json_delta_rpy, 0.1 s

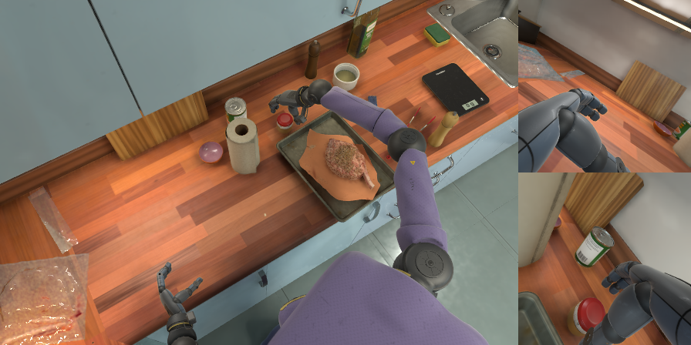R 637 -511 91, 0 -1 -100, 100 8 0, 76, tips 17 -6 106, 26 85 107, 7 85 107. L 521 81 84, 30 -89 -34, -95 -32 0, 79, tips 17 7 105, 26 -88 107, 7 -88 107. Camera 194 123 1199, 30 -33 -89, -76 -65 -1

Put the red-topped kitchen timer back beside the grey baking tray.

{"right": {"position": {"x": -10.1, "y": 9.2, "z": 13.1}, "rotation": {"roll": 0.0, "pitch": 0.0, "yaw": -2.6}, "thumb": {"thumb_x": -0.4, "thumb_y": 1.1, "thumb_z": 0.0}}, "left": {"grip": 0.97}}
